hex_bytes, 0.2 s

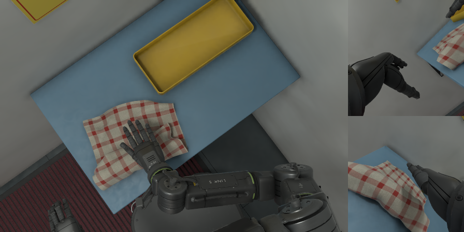R -95 1236 53, -16 98 13, -45 -19 87, 25, tips 47 87 63, 22 120 81, 4 129 86, -15 121 82, -33 102 74. L -273 1206 -108, -25 89 38, 43 46 -78, 74, tips 13 5 105, 17 -80 107, 3 -83 105, -11 -83 102, -23 -82 89. Base. Camera 1296, -1 99 12, 100 1 0

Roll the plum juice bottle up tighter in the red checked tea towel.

80F7458696F079D815B0B7F17FE805800800800800800800800800800800800800800800800800800800147800800800800800800800800800800800800800800800800800800
